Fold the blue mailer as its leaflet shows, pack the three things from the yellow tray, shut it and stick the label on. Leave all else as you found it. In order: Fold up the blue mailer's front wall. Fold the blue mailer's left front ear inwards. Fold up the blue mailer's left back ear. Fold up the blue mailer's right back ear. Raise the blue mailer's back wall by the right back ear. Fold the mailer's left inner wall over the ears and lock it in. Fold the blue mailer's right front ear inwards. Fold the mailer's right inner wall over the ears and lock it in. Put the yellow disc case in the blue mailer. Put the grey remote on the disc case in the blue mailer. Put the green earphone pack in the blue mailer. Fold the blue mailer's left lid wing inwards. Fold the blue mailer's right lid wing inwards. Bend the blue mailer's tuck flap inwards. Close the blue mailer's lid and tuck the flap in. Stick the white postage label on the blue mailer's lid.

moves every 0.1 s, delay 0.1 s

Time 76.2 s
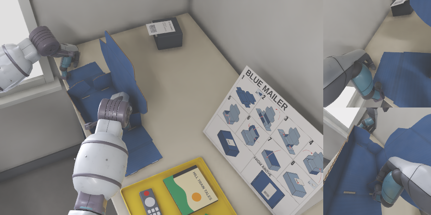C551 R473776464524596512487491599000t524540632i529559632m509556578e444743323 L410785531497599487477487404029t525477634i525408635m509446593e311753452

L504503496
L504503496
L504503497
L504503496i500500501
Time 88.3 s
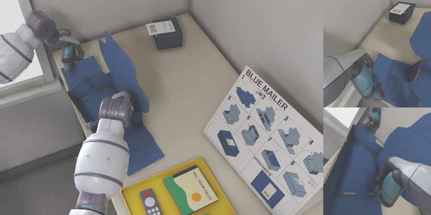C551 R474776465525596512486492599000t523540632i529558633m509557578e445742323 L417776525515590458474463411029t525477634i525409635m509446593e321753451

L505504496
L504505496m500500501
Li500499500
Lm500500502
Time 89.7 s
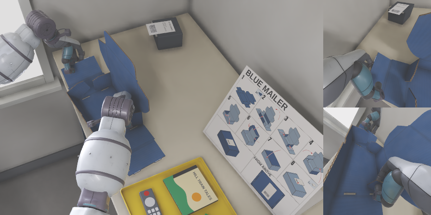C551 R475776465518598507487495599000t523540632i529558633m509556578e447741326 L417774524515590458474463411030t525477634i524406636m508447594e321753451

R506498504494500510500 L503489494
R504500503494500510500 L503486491500501500500m500499500
R503500502495500508500 L505483487501502500500i500502499
R502501502496499505500 L507479483502503500500m501499500
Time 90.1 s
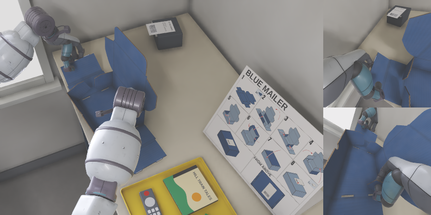C551 R476774466506600500488501599000t523540632i529558633m509556578e450737332 L419767520514590459473464411030t525477634i524405635m508446593e322753451

R501502501498499503500 L509477479502504500500
L511476475502504500500i500504499
R499504499501500499500 L513479472503504500500
R498504499502500497500 L514482469503505501500i500503499
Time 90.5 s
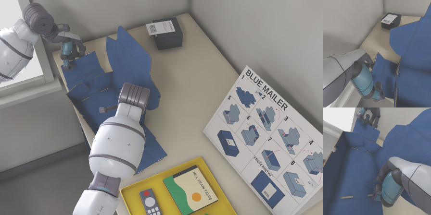C551 R476774466505600499487501599000t523540632i529558633m509556578e450736334 L423757510512592463469468411029t525477634i525408634m509446594e324753450

R496505498504500495500 L513487471503505501500m500500499
R495506497505500492500 L512490474502504501500i500501500
R494507497506500490500 L510494480501502501500
R495508497507500490500 L507496485501501501500
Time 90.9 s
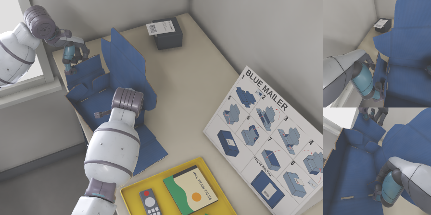C551 R475775465517598506487496599000t523540632i529558633m509556578e448739328 L427753501510593465465470411029t525477634i525409634m509446593e327754448

R496509497506500491500 L504499492
R497509497504500494500 L502501497500501500500i500500501
R498509499503500496500
R499509500 L500502501
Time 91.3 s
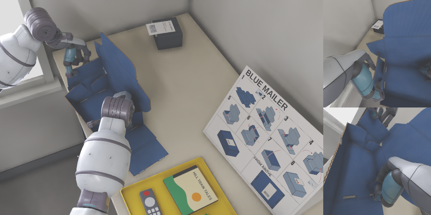C551 R474776465524596512487491599000t523540632i529558633m509556578e445742324 L428753499509593466464471411029t525477634i525409635m509446593e328754448

Li500499500
hold
hold
hold
hold
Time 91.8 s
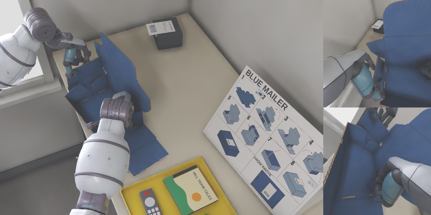C551 R474776465524596512487491599000t523540632i529558633m509557578e445742323 L428753499509593465464471411030t525477634i524408635m509446593e327754447

Lt500502504i499496506
Lt500511515i497485516
Lt499524519i497472518
Lt501531514i499473511
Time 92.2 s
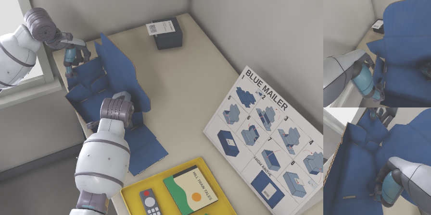C551 R474776465524596512487491599000t523540632i529558633m509557578e445742323 L428753499509593465464471411058t524493651i521384653m509446593e327754447

Lt498526504i501480501
Lt498514499i501491499
Lt497506498i500496499
hold
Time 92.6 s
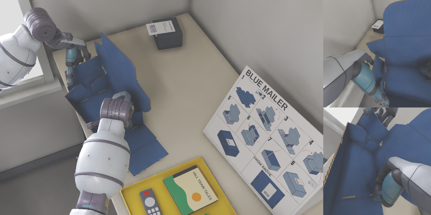C551 R474776465524596512487491599000t523540632i529558633m509557578e445742323 L428753499509593465464471411085t522513652i522370653m509446593e327754447

hold
L498502499502500499500t500494501i500507502
L494504496504500496500t500492502i500508502
L488507492507500493500t500490503i500511503m500500498
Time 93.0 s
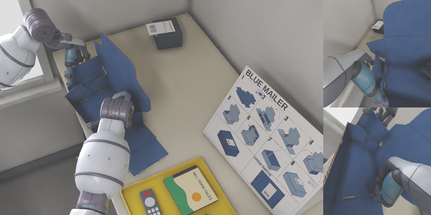C551 R474776465524596512487491599000t523540632i529558633m509557578e445742323 L426754498512594469463475410076t522508653i522377655m509446593e325755446

L483508489510500490500t499497500i499502500m499500500
L480510486513501487500i500499500m500500501
L478511485514501485500
L480513486515500485500t500501500m500500501
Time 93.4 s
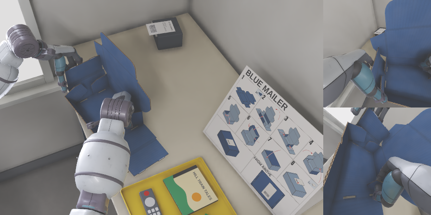C551 R474776465524596512487491599000t523540632i529558633m509557578e445742323 L420757494527595483460495408074t521506653i521377655m509445593e306762433

L484515487516500486500
L492518491516500487500e454506459
L498519495515501489500e464503466
L507516500511504492500e478500483
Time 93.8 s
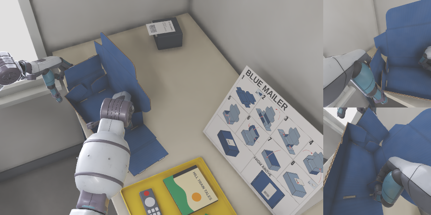C551 R474776465524596512487491599000t523540632i529558633m509557578e445742323 L416763491544590505461524411074t521506653i522377655m508446593e288765417

R499509500 L514511503506507495500
L520504507502511498500i500501500
L522501507499514501500
L521498507498515503500
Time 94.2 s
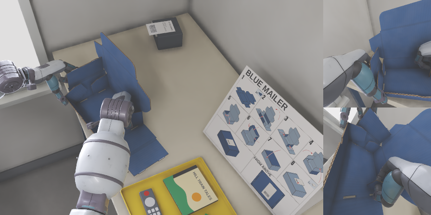C551 R474776465524596512487491599000t523540632i529558633m509557578e445742323 L423765492547588501450528418074t521506653i521378655m508446593e285762425

L517498504499515504500
L513499501500513504500i501499500
L509500499501511503500
L507500499501509502500
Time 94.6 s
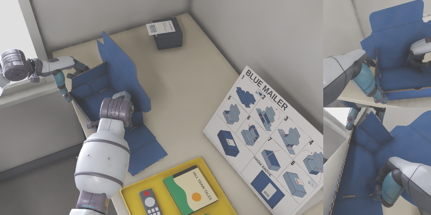C551 R474776465524596512487491599000t523540632i529558633m509557578e445742323 L428764493541591494435525428075t521507653i519378654m508446593e285757440

L505501498500506501500i503500500
hold
Li505501501
L503501498500502500500i506501501
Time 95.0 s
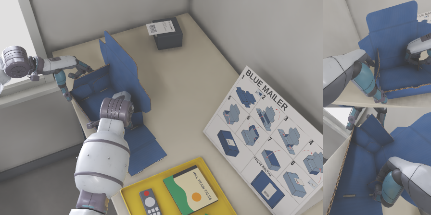C551 R475776465524596512487491599000t523540632i529558633m509557578e445742323 L428764493540591493432524431075t521506653i518377654m508446593e285756443

Li506502501
Li507502501
hold
L504500498i507502502
R499510499 L504500498501503499500i507503502
